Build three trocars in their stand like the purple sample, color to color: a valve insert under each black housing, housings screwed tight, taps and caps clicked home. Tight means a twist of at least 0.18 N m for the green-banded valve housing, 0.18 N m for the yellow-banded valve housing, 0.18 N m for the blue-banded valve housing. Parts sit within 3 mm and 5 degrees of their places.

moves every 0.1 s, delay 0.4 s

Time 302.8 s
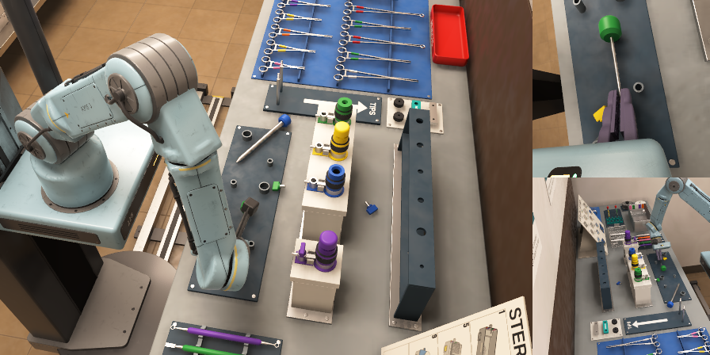C551 R489725389508574567598505482003e464612383

R500502500
R500505500
R500506500
R500506500
R500504500
R500500500
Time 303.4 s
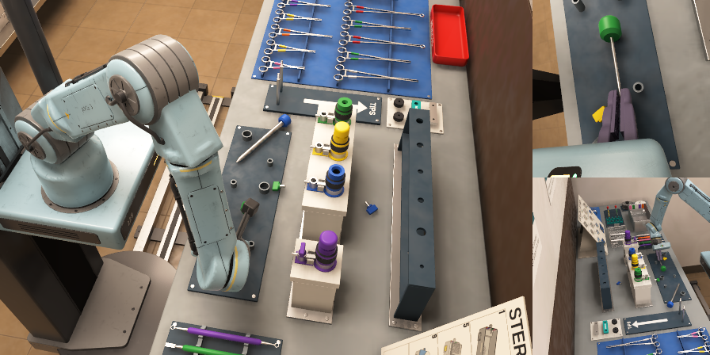C551 R489726389508574567598505482003e465612383

hold
hold
hold
hold
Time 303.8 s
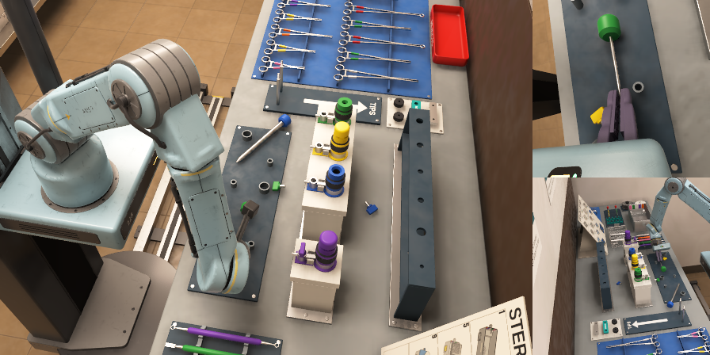C551 R489727389508574567598505482003e465614382

hold
R500500500500500500510
R500500500500500500507
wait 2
R501500500
R503500500
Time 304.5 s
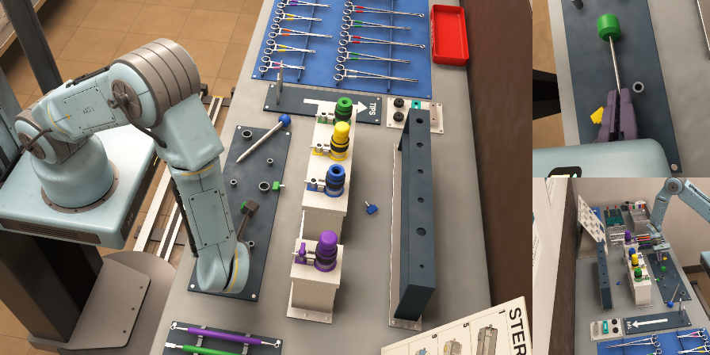C551 R489727389508574567598505482004e465613383

R503500500
hold
hold
R500495500498499502500
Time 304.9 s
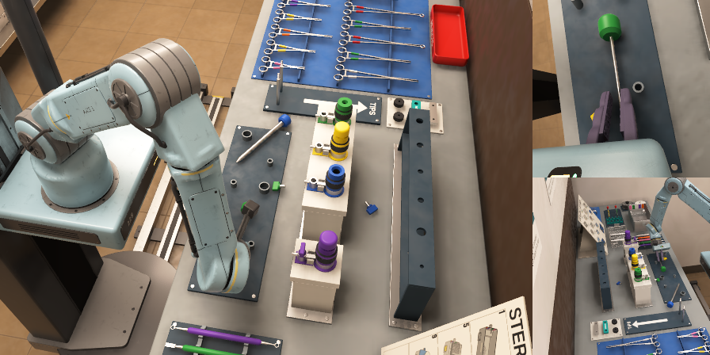C551 R489727389508574567598505482013e465613383

R499489500496497504500
R499481504492494508500
R499476507487491513500
R500474513483488516500
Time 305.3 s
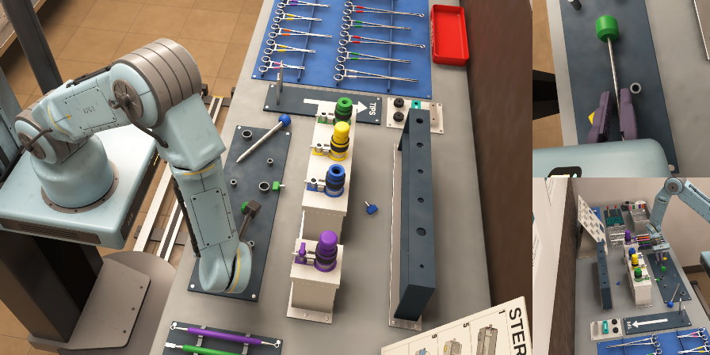C551 R490727389508574567598505482013e465614383

R500474518480487518500
R502477521477489517500
R503481524475491514530
R505488524475494508500
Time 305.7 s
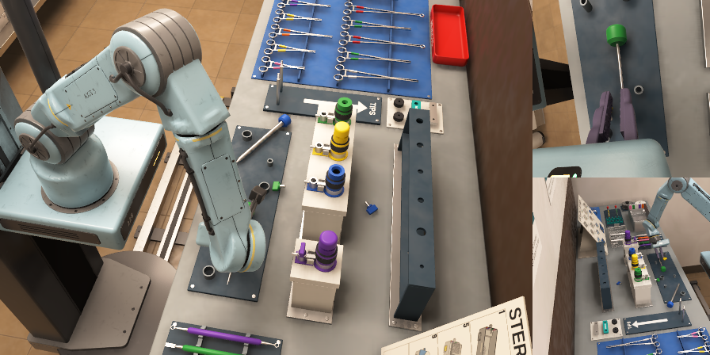C551 R489719391493582557598516489013e465607395

R507493524474496503500
R509500523473498497500
R511507522473499492500
R512513519473500488500
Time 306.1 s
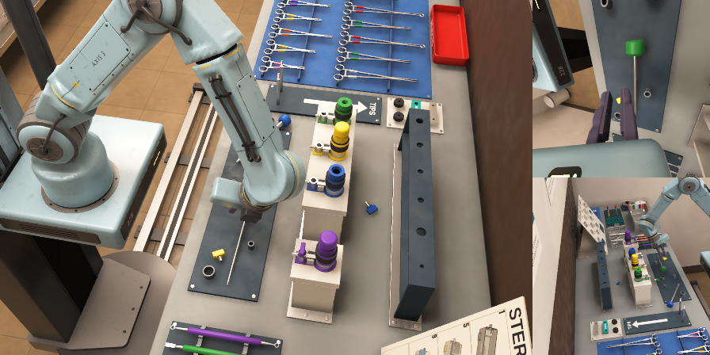C551 R490709399465590525593537496015e465600420

R511518517475501486500
R509520512479501486500
R507521506482501488500
R504515501488501492500
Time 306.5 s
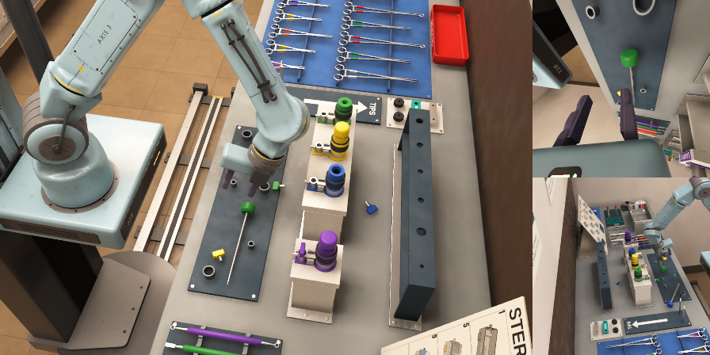C551 R494709409468594485594530486043e462600444

R501508499494500496500
R500503498
hold
hold
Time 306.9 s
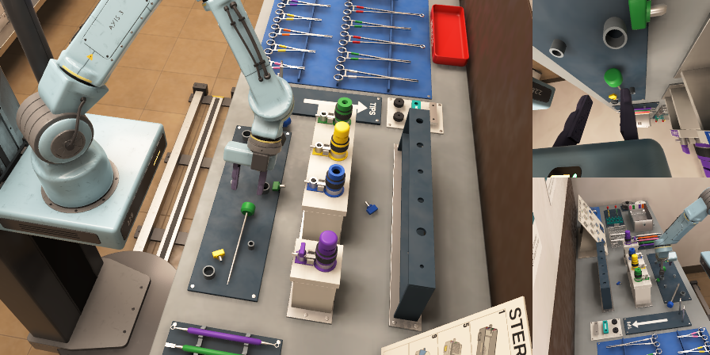C551 R498717415486588455598505479043e462609469

hold
R500505497
R499510494500501500500
R499512492
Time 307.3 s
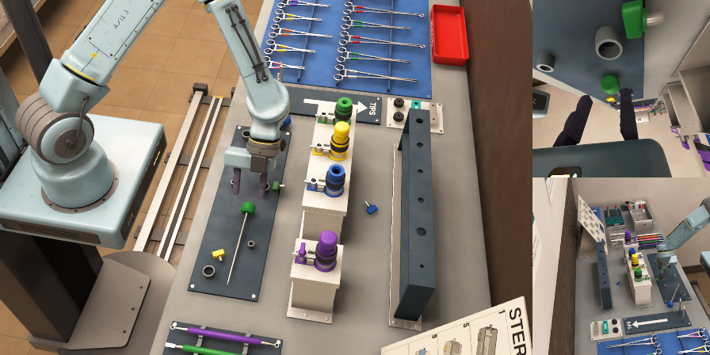C551 R498719414489586450598500479043e462613473

R500512492
R499511493
R499509495
R499505497
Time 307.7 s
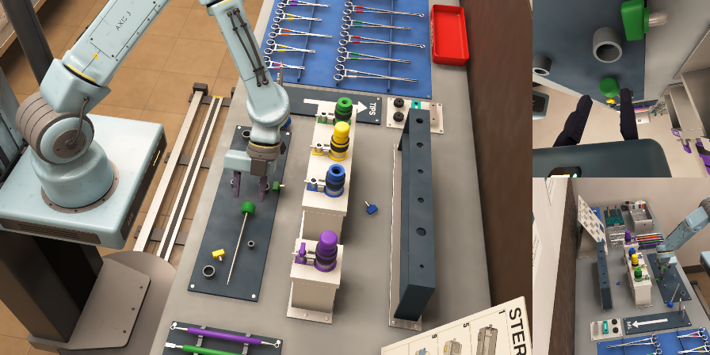C551 R498722413489586450598500478043e464614473

hold
R499500500
hold
hold
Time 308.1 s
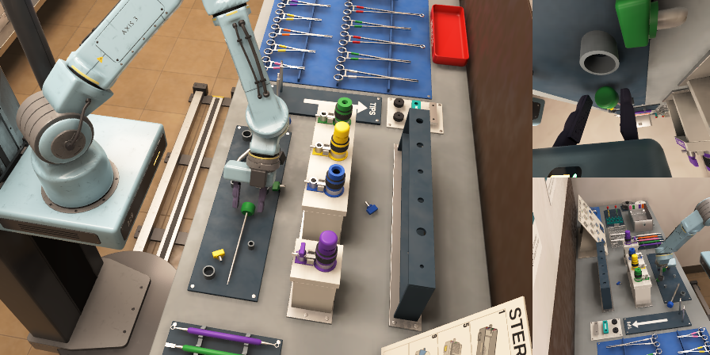C551 R498726410489586450598500478043e468617471

R498502499
R496503499500500500460
R497502499500500500460
R500500500500500500460
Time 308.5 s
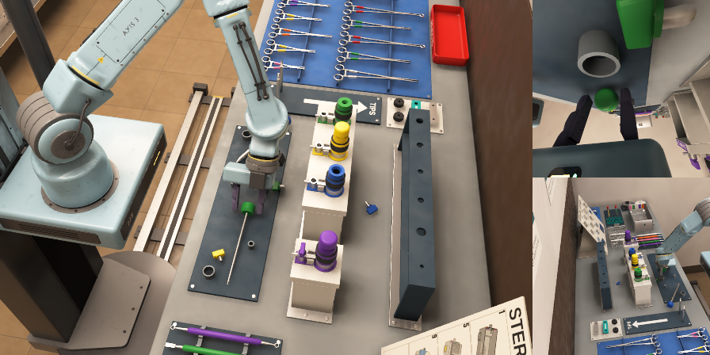C551 R497727410489586450598500478043e468617471

R501500500500500500466
hold
hold
hold
